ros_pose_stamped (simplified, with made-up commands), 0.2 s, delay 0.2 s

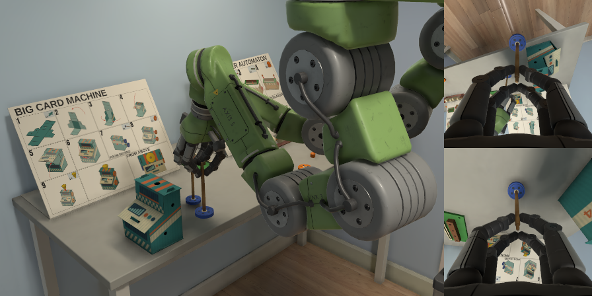R 664 -4 924, 32 14 -94, -34 94 3, 3, tips 18 -10 146, 18 9 147, -18 6 146, -18 -6 146. L 476 110 1009, 33 -12 -94, 34 94 0, 3, tips 19 7 147, 18 -12 147, -18 -7 146, -18 5 146. Base. Camera -249 721 1426, 68 -64 -37, -69 -72 -3
right_pose: {position: {x: 0.6637, y: -0.0044, z: 0.9236}, orientation: {x: -0.167, y: 0.970, z: 0.044, w: 0.173}}
right_gripper: {position: 0.0028}
right_thumb: {thumb_x: 0.0184, thumb_y: -0.0100, thumb_z: 0.1463}
right_index: {index_x: 0.0184, index_y: 0.0087, index_z: 0.1468}
right_middle: {middle_x: -0.0184, middle_y: 0.0058, middle_z: 0.1456}
right_ring: {ring_x: -0.0184, ring_y: -0.0060, ring_z: 0.1457}
left_pose: {position: {x: 0.4758, y: 0.1102, z: 1.0093}, orientation: {x: 0.171, y: 0.970, z: -0.029, w: 0.173}}
left_gripper: {position: 0.0030}
left_thumb: {thumb_x: 0.0186, thumb_y: 0.0075, thumb_z: 0.1472}
left_index: {index_x: 0.0184, index_y: -0.0115, index_z: 0.1470}
left_middle: {middle_x: -0.0184, middle_y: -0.0066, middle_z: 0.1459}
left_ring: {ring_x: -0.0184, ring_y: 0.0050, ring_z: 0.1462}
base: {forward: 0.0000, left: 0.0000, turn_left: 0.000}

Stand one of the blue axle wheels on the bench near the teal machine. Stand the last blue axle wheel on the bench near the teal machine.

right_pose: {position: {x: 0.6639, y: -0.0035, z: 0.9148}, orientation: {x: -0.164, y: 0.970, z: 0.043, w: 0.173}}
right_gripper: {position: 0.0000}
right_thumb: {thumb_x: 0.0184, thumb_y: -0.0029, thumb_z: 0.1431}
right_index: {index_x: 0.0184, index_y: -0.0010, index_z: 0.1428}
right_middle: {middle_x: -0.0184, middle_y: -0.0011, middle_z: 0.1423}
right_ring: {ring_x: -0.0184, ring_y: 0.0010, ring_z: 0.1423}
left_pose: {position: {x: 0.4757, y: 0.1101, z: 1.0093}, orientation: {x: 0.171, y: 0.970, z: -0.028, w: 0.172}}
left_gripper: {position: 0.0000}
left_thumb: {thumb_x: 0.0185, thumb_y: 0.0000, thumb_z: 0.1430}
left_index: {index_x: 0.0184, index_y: -0.0002, index_z: 0.1422}
left_middle: {middle_x: -0.0184, middle_y: 0.0012, middle_z: 0.1418}
left_ring: {ring_x: -0.0184, ring_y: -0.0039, ring_z: 0.1419}
base: {forward: 0.0001, left: -0.0001, turn_left: 0.000}
